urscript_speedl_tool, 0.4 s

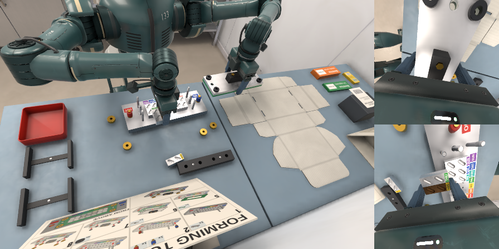R -3 511 370, 1 100 2, -37 -1 93, 58. L 257 481 531, 1 100 0, 39 0 -92, 88. Base. Camera 1440, 13 83 54, 99 -16 0

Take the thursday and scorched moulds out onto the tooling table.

speedl(in_tool([0.139, -0.148, 0.008, 0.01, 0.00, 0.00]), a=5) # right
rq_move(156) # right
speedl(in_tool([0.000, 0.000, 0.000, 0.00, 0.00, 0.00]), a=5) # left
rq_move(85) # left
set_base([0.000, 0.000, 0.000])
